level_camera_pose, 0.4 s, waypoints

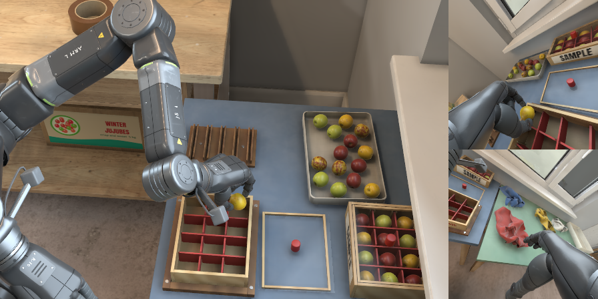R -234 847 421, 0 100 0, 90 0 -45, 96, tips 15 -12 123, 21 106 124, 4 106 125, -13 107 122, -28 104 102. L 30 958 703, 16 98 14, -75 21 -63, 15, tips 15 -26 125, 15 -68 125, 6 -44 64, -11 -42 58, -22 -41 53. Camera 1034, 0 76 66, 100 0 0
R441712355500600500590500455096t500500500i500500500m500500500r500500500l500500500 L508739426516598514425521437015t500500500i500500500m500500500r500500500l500500500

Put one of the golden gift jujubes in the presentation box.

L508740426516598514425521437000t501492498i501507498l501500500
